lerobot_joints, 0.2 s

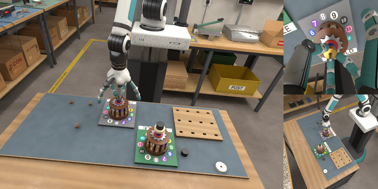R joints 17 30 124 0 26 147, 466 -123 135, 0 0 -100, -96 -27 0, 23, tips 0 -19 146, 89 -29 145, 11 16 146, -12 16 146, -89 -29 145. Torso joints 819. Base. Camera 1102 -19 639, -80 0 -60, -6 99 8
{"j1.pos": 17.1, "j2.pos": 30.0, "j3.pos": 123.8, "j4.pos": 0.4, "j5.pos": 26.2, "j6.pos": 146.8, "grip.pos": 15, "thumb_x.pos": 0.0, "thumb_y.pos": -19.1, "thumb_z.pos": 146.0, "index_x.pos": 88.8, "index_y.pos": -29.3, "index_z.pos": 144.7, "middle_x.pos": 11.4, "middle_y.pos": 16.0, "middle_z.pos": 145.7, "ring_x.pos": -11.8, "ring_y.pos": 15.7, "ring_z.pos": 146.4, "little_x.pos": -89.2, "little_y.pos": -28.8, "little_z.pos": 144.7, "t1.pos": 819.3, "forward.pos": 0.0, "left.pos": 0.0, "turn_left.pos": 0.0}

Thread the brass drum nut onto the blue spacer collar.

{"j1.pos": 17.0, "j2.pos": 30.1, "j3.pos": 123.8, "j4.pos": 0.4, "j5.pos": 26.1, "j6.pos": 164.9, "grip.pos": 5, "thumb_x.pos": 0.0, "thumb_y.pos": -16.1, "thumb_z.pos": 145.0, "index_x.pos": 88.8, "index_y.pos": -29.3, "index_z.pos": 144.7, "middle_x.pos": 9.4, "middle_y.pos": 14.0, "middle_z.pos": 144.7, "ring_x.pos": -9.8, "ring_y.pos": 13.7, "ring_z.pos": 145.4, "little_x.pos": -89.3, "little_y.pos": -28.8, "little_z.pos": 144.6, "t1.pos": 819.2, "forward.pos": 0.0, "left.pos": 0.1, "turn_left.pos": 0.0}
